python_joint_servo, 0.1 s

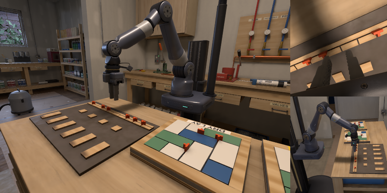R joints 15 41 78 0 61 -6, 539 -125 95, 0 1 -100, 15 99 1, 30. Torso joints 514. Base. Camera 968 419 290, -75 -61 -27, -63 77 2
arm.servo_j([0.260, 0.707, 1.363, 0.009, 1.069, -0.113])
arm.gripper.move(0.030)
torso.move(0.514)
base.move(0.000, 0.000, 0.000)

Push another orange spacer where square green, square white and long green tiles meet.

arm.servo_j([0.333, 0.739, 1.354, 0.009, 1.048, -0.291])
